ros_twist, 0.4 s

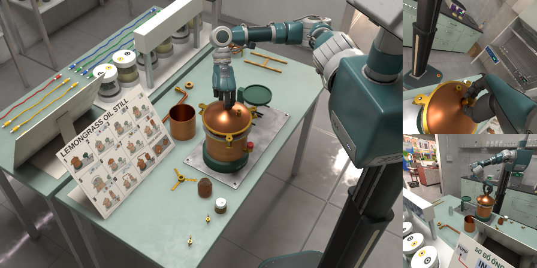R 282 -403 295, 0 1 -100, 9 100 1, 13, tips 15 31 124, 24 58 126, 5 60 126, -10 43 56, -22 42 51. Base. Camera 575 615 1250, -13 -67 -73, -98 20 -1

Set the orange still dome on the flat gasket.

twist: {linear: {x: -0.003, y: 0.001, z: -0.031}, angular: {x: 0.02, y: 0.01, z: -0.01}}
gripper: {position: 0.000}
thumb: {thumb_x: 0.000, thumb_y: 0.000, thumb_z: 0.000}
index: {index_x: 0.000, index_y: 0.000, index_z: 0.000}
middle: {middle_x: 0.000, middle_y: 0.000, middle_z: 0.000}
ring: {ring_x: 0.000, ring_y: 0.000, ring_z: 0.000}
little: {little_x: 0.000, little_y: 0.000, little_z: 0.000}
cmd_vel: {linear: {x: 0.000, y: 0.000}, angular: {z: 0.000}}
